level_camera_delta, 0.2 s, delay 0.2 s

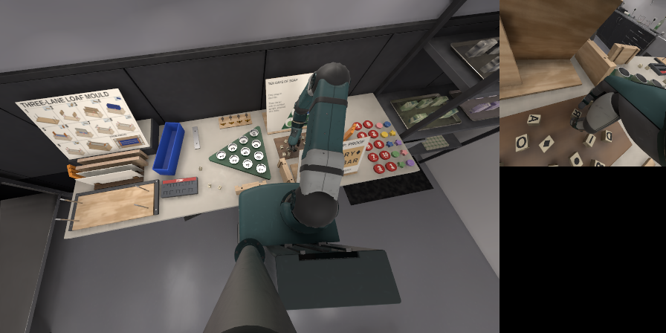R 269 853 462, 32 94 -8, -59 13 -80, 12, tips 15 27 124, 15 66 126, 6 43 74. Base. Head -3 68. Camera 893, 0 93 37, 100 0 0

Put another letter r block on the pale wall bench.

R500510500500500500499t500501500i500500500m500500500 B500500500
